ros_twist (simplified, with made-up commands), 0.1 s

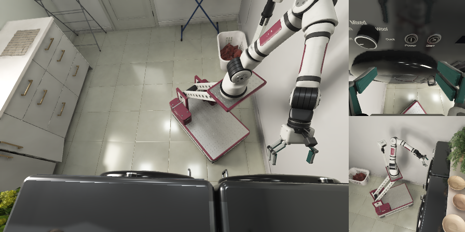R 646 -233 1306, 55 -43 -72, -61 -80 1, 120. Camera 531 -583 1984, -42 16 -90, 57 81 -12

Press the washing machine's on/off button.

twist: {linear: {x: 0.002, y: 0.002, z: 0.001}, angular: {x: 0.02, y: -0.03, z: -0.02}}
gripper: {position: 0.120}
